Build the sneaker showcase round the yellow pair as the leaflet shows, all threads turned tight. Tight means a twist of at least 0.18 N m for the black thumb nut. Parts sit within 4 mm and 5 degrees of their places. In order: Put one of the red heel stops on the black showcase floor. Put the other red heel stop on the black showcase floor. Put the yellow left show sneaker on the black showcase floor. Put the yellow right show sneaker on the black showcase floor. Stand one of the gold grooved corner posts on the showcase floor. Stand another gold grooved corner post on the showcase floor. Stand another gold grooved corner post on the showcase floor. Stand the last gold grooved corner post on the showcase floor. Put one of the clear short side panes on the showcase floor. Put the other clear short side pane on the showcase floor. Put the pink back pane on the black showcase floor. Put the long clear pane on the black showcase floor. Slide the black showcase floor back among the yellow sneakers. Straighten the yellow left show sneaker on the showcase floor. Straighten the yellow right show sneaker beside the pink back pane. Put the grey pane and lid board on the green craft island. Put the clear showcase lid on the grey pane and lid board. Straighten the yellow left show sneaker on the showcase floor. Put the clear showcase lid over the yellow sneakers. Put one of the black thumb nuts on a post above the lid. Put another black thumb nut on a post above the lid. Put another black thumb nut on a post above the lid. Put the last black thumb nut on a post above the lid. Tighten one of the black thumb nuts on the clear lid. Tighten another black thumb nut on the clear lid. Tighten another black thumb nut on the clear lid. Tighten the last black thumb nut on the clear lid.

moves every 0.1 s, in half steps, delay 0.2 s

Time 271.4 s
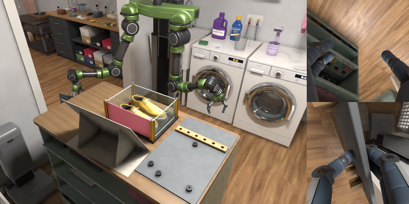C533 R337767665482593467456462419002t500488648i512505648m488508650e420712700 L613740590500600500600500498082t500550646i512452647m488451647e545721650

R504436503e500448500 L502446500e500448500
R504440503e500448500 L504448503e500448500
R502440502e498448500 L504448503e500448500
R502442502e498448500 L504450501e500448500
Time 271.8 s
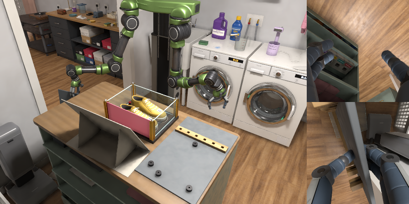C533 R337757665482592467456462419002t500488648i512505648m488508650e420703700 L613730590500600500600500498082t500550646i512452647m488451647e545711650

R502442500e498448500 L502452500e500448500
R504440501e498448500 L502448500e500448500
R504440501e498448500 L502450500e500448500
R504436503e498448500 L504446501e500448500
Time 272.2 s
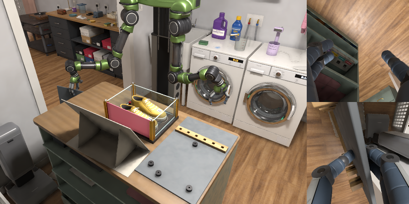C533 R337748665482593467456462419002t500488648i512505648m488508650e420694700 L613721590500600500600500498082t500550646i512452647m488451647e545702650

R502440502e498448500 L504450501e500448500
R502440502e498448500 L504450503e500448500
R504440501e498448500 L502450502e500448500
R504440501e498448500 L502450500e500448500
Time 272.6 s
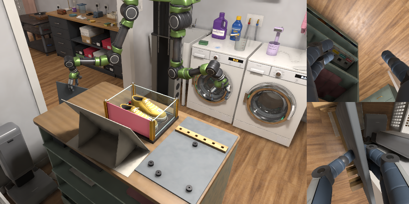C533 R337739665482593467456462419002t500488648i512505648m488508650e420685700 L613712590500600500600500498082t500550646i512452647m488451647e545693650

R504440503e498448500 L502448500e500448500
R504440503e498448500 L504448501e500448500
R502438502e498448500 L504446501e500448500
R502438500e498448500 L504448501e500448500
